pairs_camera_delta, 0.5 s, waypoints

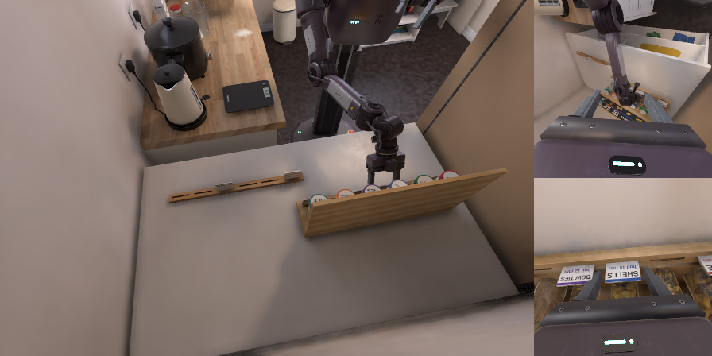R 404 29 894, 13 88 46, 98 -17 5, 75. L 431 -487 775, -43 77 46, 86 21 47, 80. Base. Camera 862, -4 -49 -87

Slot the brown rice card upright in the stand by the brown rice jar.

R: position x=-7 y=-16 z=-9 rotation rx=-0.1 ry=+0.0 rz=+0.0 | L: position x=+0 y=+0 z=+0 rotation rx=+0.0 ry=+0.1 rz=+0.0 | base forward=+0 left=+0 turn_left=+0.0
